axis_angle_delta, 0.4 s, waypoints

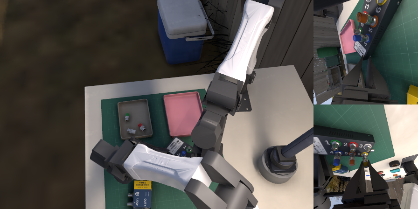R 222 12 884, 13 48 -87, -96 28 1, 13. L 323 -46 854, -38 -67 -64, 32 55 -77, 15. Camera 364 369 1719, -2 -56 -83, -100 4 0

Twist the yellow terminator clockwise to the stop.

right position: 0.0 0.0 0.0; rotation: 0.01 -0.01 -1.00 24.8; gripper: 1.1
left position: 0.0 0.0 0.0; gripper: 1.5
